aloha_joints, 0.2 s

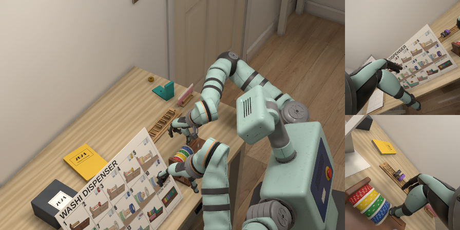R joints 128 53 -70 119 125 -130 152, 521 -53 111, 0 0 -100, 97 -25 0, 37, tips 12 5 105, 13 73 106, 5 36 58. L joints 166 102 -77 114 165 -141 104, 404 300 317, 0 0 -100, -100 0 0, 81, tips 13 10 103, 18 -89 104, 3 -90 105. Torso joints 60. Base. Camera 92 1209 1533, 24 -67 -70, -95 -32 -1
[2.902, 1.787, -1.349, 1.992, 2.873, -2.453, 1.818, 1.00, 0.013, 0.010, 0.103, 0.018, -0.089, 0.104, 0.003, -0.090, 0.105, 2.227, 0.927, -1.227, 2.073, 2.181, -2.277, 2.654, 0.46, 0.012, 0.005, 0.105, 0.013, 0.073, 0.106, 0.005, 0.036, 0.058, 0.060, 0.000, 0.000, 0.000]

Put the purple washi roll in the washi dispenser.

[2.905, 1.785, -1.349, 1.990, 2.877, -2.458, 1.822, 1.00, 0.013, 0.010, 0.103, 0.018, -0.089, 0.104, 0.003, -0.090, 0.105, 2.115, 0.921, -1.159, 1.951, 2.058, -2.273, 2.493, 0.46, 0.012, 0.004, 0.104, 0.013, 0.073, 0.106, 0.005, 0.036, 0.062, 0.060, 0.000, 0.000, 0.000]
